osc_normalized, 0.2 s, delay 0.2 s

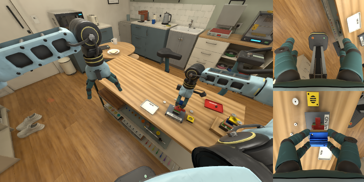R 367 -420 133, -7 1 -100, -58 81 5, 37, tips 19 -26 130, 19 27 131, -19 27 130, -19 -26 131. L 457 -2 312, 0 0 -100, 0 -100 0, 112, tips 19 66 131, 19 -66 131, -19 -66 131, -19 66 131. Base. Camera 129 -30 607, 66 -25 -71, -35 -94 0

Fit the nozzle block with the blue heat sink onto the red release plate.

[0.000, 0.003, -0.069, -0.010, -0.048, 0.009, 0.60, 0.000, 0.000, 0.000, 0.000, 0.000, 0.000, 0.000, 0.000, 0.000, 0.000, 0.000, 0.000, 0.000, 0.000, 0.000, 0.000, 0.000, 0.000, -1.00, 0.000, 0.000, 0.000, 0.000, 0.000, 0.000, 0.000, 0.000, 0.000, 0.000, 0.000, 0.000, 0.000, 0.000, 0.000]
